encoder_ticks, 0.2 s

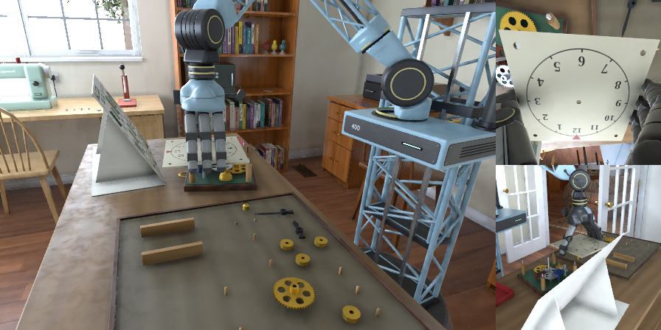R joints 46 44 60 107 -44 56 -42, 679 -33 130, 1 3 -100, 27 96 3, 152, tips 0 -106 167, 30 104 168, 0 104 168, -30 105 169. Torso joints 475. Base. Camera 912 663 396, -42 -83 -38, -89 45 2
2576,2545,2725,3261,1553,2688,1567,152,0,-106,167,30,104,168,0,104,168,-30,105,169,475,0,0,2048

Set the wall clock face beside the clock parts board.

2519,2565,2716,3219,1549,2699,1578,152,0,-92,174,30,95,173,0,96,172,-30,98,172,474,0,0,2048
